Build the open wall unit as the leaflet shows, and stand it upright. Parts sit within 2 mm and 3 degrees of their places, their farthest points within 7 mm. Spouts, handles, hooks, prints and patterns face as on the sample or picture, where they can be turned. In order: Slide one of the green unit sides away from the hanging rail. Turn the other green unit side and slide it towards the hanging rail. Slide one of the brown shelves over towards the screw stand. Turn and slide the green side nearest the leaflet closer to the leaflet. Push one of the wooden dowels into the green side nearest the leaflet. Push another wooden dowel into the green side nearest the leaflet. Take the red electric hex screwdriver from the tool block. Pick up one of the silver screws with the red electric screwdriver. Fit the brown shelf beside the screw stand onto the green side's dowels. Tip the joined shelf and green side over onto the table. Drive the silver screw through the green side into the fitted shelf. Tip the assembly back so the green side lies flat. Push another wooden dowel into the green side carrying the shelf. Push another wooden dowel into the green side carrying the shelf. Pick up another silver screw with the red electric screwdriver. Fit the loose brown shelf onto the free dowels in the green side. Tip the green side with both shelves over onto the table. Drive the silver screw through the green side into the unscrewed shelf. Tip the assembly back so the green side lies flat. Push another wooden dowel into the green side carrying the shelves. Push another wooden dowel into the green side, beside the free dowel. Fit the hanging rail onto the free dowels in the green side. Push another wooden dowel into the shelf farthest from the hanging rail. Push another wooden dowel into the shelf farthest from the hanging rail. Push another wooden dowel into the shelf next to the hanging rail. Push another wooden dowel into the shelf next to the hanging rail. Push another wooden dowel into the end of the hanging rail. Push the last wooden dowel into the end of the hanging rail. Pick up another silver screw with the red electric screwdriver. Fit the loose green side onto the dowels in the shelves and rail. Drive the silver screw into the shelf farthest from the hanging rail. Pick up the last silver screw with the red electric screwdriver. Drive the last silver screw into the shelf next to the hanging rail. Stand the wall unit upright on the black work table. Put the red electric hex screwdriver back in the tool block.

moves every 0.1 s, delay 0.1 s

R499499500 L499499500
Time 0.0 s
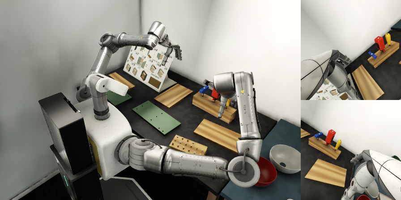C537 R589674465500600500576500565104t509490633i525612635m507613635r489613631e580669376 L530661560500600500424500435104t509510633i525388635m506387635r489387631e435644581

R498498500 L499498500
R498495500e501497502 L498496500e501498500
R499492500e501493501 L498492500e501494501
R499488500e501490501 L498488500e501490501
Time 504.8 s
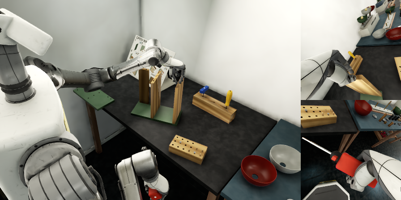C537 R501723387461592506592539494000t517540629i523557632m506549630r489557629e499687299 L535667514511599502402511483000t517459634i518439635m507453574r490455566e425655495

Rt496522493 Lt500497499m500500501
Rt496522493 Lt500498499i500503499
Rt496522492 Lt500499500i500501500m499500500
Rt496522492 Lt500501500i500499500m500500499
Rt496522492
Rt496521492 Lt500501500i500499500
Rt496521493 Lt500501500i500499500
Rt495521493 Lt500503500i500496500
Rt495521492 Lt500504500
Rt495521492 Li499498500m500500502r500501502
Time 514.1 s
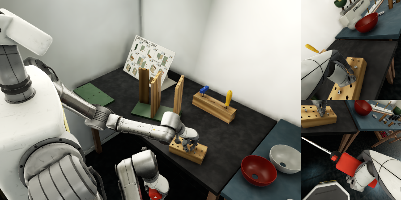C537 R501723387461592506592539494000t517540629i524557631m506549630r489556630e499687299 L549727450500600500404500471000t517461634i517440635m507452577r490457569e437681456

Rt494521493 L499498500r500499498
Rt494521492 L499496500
Rt494521492 L499494500
Rt494521492 L499492499
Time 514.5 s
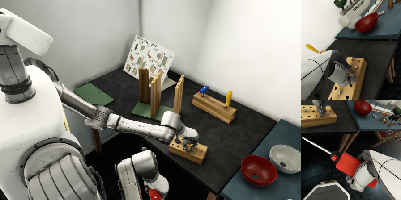C537 R501723387461592506592539494000t517540629i523556631m506549630r489556630e499687299 L549727450500600500404500470000t517461634i517440635m507452575r490456566e437681456

Rt494521493
Rt494520493
Rt494521493
Rt494521492i499489496
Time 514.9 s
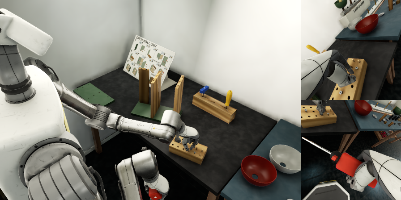C537 R501723387461592506592539494000t517540629i523556631m506549630r489556630e499687299 L549725450500600500404500471000t517461634i517440635m507452575r490456566e437681456

Rt494521492 L499497500
Rt494521492 L499489500501501500500
Rt494521493 L499479501
Rt494520493 L497469506
Rt494521493 L493463513
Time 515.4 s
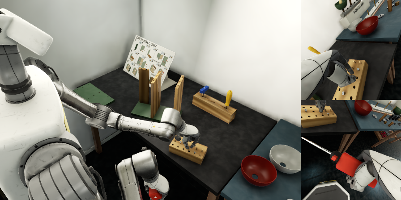C537 R501723387461592506592539494000t517540629i524557631m506549630r489556630e499687299 L549721450500600501404500471000t517461634i517440635m507452575r490456566e438680458

Rt494521493 L488461523500501500500
Rt494521493 L485462531
Rt494521492 L483462535500501501500e492484531
Rt494522492 L482462535499502501500
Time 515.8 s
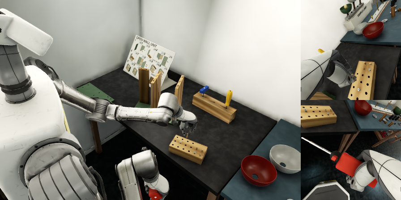C537 R501723387461592506592539494000t517540629i524557631m506549630r489556630e499687299 L544705459501600501404501472000t517461634i517440635m507452575r490456566e435677466

Rt494521492 L483463536
Rt494521493 L484464537500501500500
Rt494521493r500497499 L484464537
Rt494521493 L485465538500502501500
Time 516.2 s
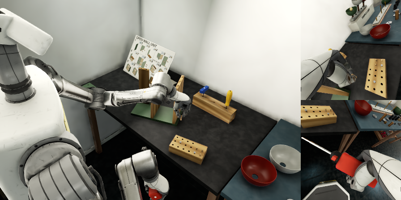C537 R501723387461592506592539494000t517540629i524557631m506549630r489556630e499687299 L537689475500600500403500474000t517461634i517440635m507452575r490456566e430669479

Rt494521492 L487467540500502501500
Rt494522492 L488468541500502500500
Rt494521492 L489470543
Rt494521493 L489474545500501500500
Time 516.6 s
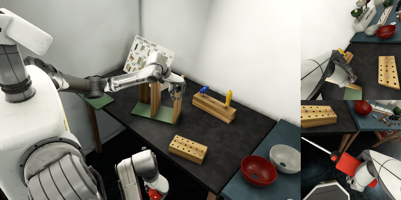C537 R501723387461592506592539494000t517540629i524557631m506549630r489556630e499687299 L531673495500600500403500477000t517461634i517440635m507452575r490456566e425658492

Rt494521493 L488478546500502500500
Rt494521493 L486482547
Rt494521492 L483487548501501500500
Rt494522492 L480491548501502500500
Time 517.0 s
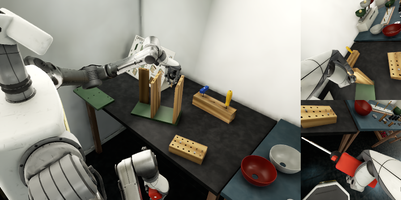C537 R501723387461592506592539494000t517540629i524557631m506549630r489556630e499687299 L526665513500600500402500479000t517461634i517440635m507452575r490456566e422651498

Rt494521492 L478495547
Rt494521493 L478497545500501500500
Rt494521493 L481499539500501500500
Rt494521493 L484499532
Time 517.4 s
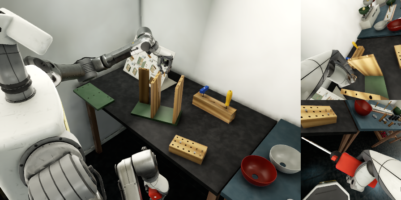C537 R501723388461592506592539494000t517540629i524557631m506549630r489556630e499687299 L516663535499600500402499482000t517461634i517440635m507452575r490456566e415645504

Rt494521492 L488499523501501500500
Rt494522492 L491498516
Rt494521492 L494498510
Rt494521493 L496498506
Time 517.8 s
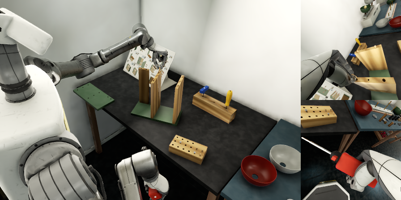C537 R501723388461592506592539494000t517540629i524557631m506549630r489556630e499687299 L511663547500600500401500483000t517461634i517440635m507452575r490456566e412641506

Rt494521493 L498499503
Rt494521493 L499499500
Rt494522492
Rt494522492
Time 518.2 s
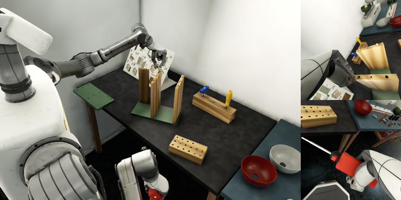C537 R501723388461592506592539494000t517540629i524557631m506549630r489556630e499687299 L510663549500600500401500483000t517461634i517440635m507452575r490456566e412640506

Rt494522492
Rt494521492
Rt494521492 L500498497
Rt494521492
Rt494521493
Rt494521493
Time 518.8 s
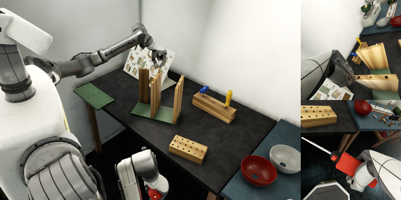C537 R501723388461592506592539494000t517540629i524557631m506549630r489556630e499687299 L510663548500600501401500483000t517461634i517440635m507452575r490456566e412641506

Rt494521493
Rt494521492
Rt494522492 L500500497500500499500
Rt494521492 L500502497501500499500
Rt494521492 L500503497501500499500
Rt494521492 L501502498501500499500
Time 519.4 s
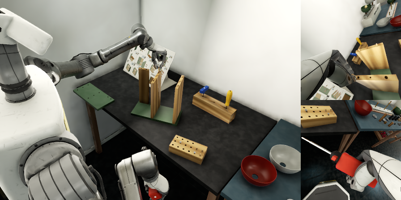C537 R501723388461592506592539494000t517540629i524556631m506549630r489556630e499687299 L510664548501600501401501483000t517461634i517440635m507452575r490456566e412641506

Rt494521493 L501501498501500499500
Rt494521493
Rt494521493
Rt494521492
Rt494522492
Rt494521492 L498499497
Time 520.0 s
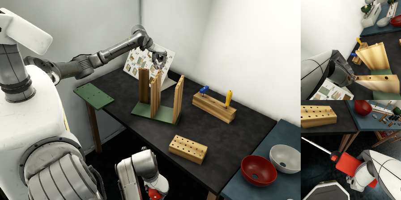C537 R501723388461592506592539494000t517540629i524556631m506549630r489556630e499687299 L511665548502600502401502483000t517461634i517440635m507452575r490456566e412642505

Rt494521492 L497499495
Rt494521492 L497499495
Rt494521493 L499500496
Rt494520493 L500501498
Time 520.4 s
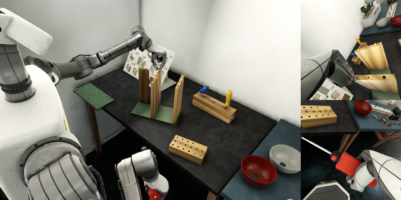C537 R501723388461592506592539494000t517540629i524557631m506549630r489556630e499687299 L510665546502600502401502483000t517461634i517440635m507452575r490456566e410643505

Rt494521493 L501501499
Rt494521492 L501502499
Rt494521492 L500503498
Rt494521492 L499502498
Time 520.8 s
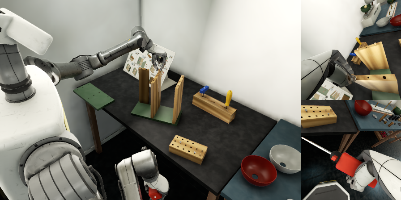C537 R501723388461592506592539494000t517540629i524556631m506549630r489556630e499687299 L511667547502600502401502483000t517461634i517440635m507452575r490456566e411643505

Rt494521493
Rt494521493
Rt494521493
Rt494521492 Li500502500m500500499r500500499
Rt494522492 Lt500498500i500501500
Rt494521492 Lt500501500i500500499m500500501r500500501
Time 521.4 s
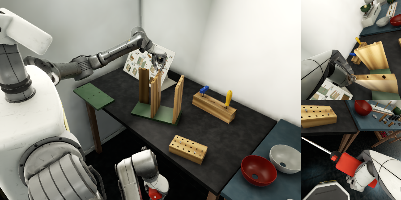C537 R501723388461592506592539494000t517540629i524556631m506549630r489556630e499687299 L510667547502600502401502483000t517461634i517440636m507452574r490456566e411644505

Rt494521492 Lm500500501r500500501
Rt494521492 Lt500501500i500499500
Rt494521493r500497499 Lt500501500i500499500
Rt494520493 L499499498t500502500i500498500
Rt494521493 Lt500503500i500497500
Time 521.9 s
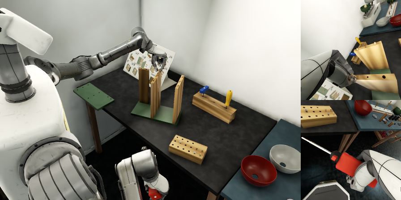C537 R501723388461592506592539494000t517540629i524557631m506549630r489556630e499687299 L511667547502600502401502483001t516463634i517439635m507452575r490456566e411644505

Rt494521492 Lt500501500
Rt494521492 Lt500501500i499497501m500500502r500501502
Rt494521492 Lr500501503
Rt494521493 L500494499m500500502r500501504
Rt494520493 L499487499i500499500m500500502
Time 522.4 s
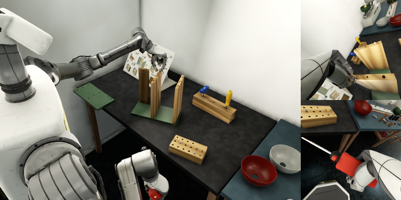C537 R501723388461592506592539494000t517540629i524556631m506549630r489556630e499687299 L510667547502600502401502483005t516464634i517435636m507452576r490457568e411644505

Rt494521493 L496485498m500500502
Rt494521492 L490488496499500501500m500500502
Rt494521492 L489494497498500502500
Rt494521492 L493497498m500501501
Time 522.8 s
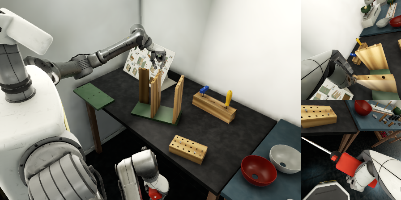C537 R501723388461592506592539494000t517540629i524556631m506549630r489556630e499687299 L509663546501600502401501483005t516465634i517434636m507452579r490457571e409642506

Rt494521493 L497499498
Rt494520493
Rt494521493
Rt494521492
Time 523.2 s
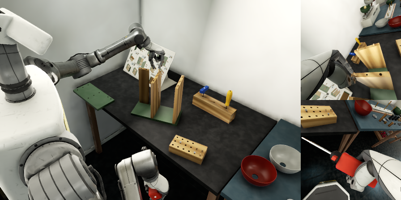C537 R501723388461592506592539494000t517540629i524556631m506549630r489556630e499687299 L507663546500600500401500483005t516465634i517434636m507453580r490457571e408642506

Rt494521492
Rt494521492 L499500499
Rt494521493 L499502499
Rt494520493 L499505498
Rt494521493 L499508498
Rt494521492 L499511498
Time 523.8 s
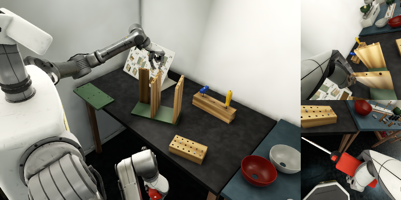C537 R501723388461592506592539494000t517540629i524556631m506549630r489556630e499687299 L507664546500600500401500483005t516465634i517434636m507453580r490457571e408642506

Rt494521492 L499512498
Rt494521492 L499514498
Rt494521493 L499515498
Rt494520493r501497498 L499513498499500501500
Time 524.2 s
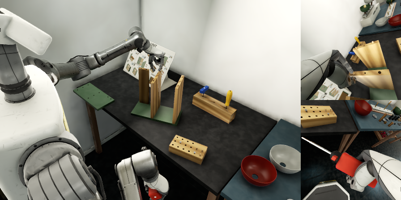C537 R501723387462592506592539494000t517540629i524556631m506549630r489556630e499687299 L507668546501600501401501483005t516465634i517434635m507453580r490457571e408644505

Rt494521493
Rt494521492r500498499
Rt494521492i498489496r499500500 Li500498501
Rt494521492
